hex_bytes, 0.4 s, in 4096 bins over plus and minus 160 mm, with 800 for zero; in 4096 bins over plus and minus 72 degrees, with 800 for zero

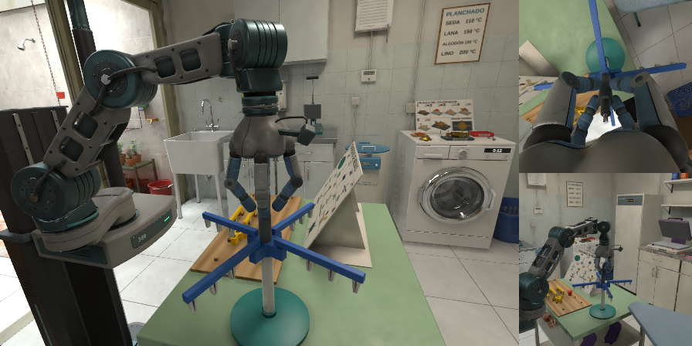R -1 196 432, 0 100 0, -100 0 6, 28, tips 0 -23 156, 23 0 157, 0 24 157, -24 0 157. Base. Camera 471, -2 30 95, 100 5 0

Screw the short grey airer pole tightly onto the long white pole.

7FF8097FE7FD7FD27BC7E8007F47FF80780080C80080080080480080C800800800
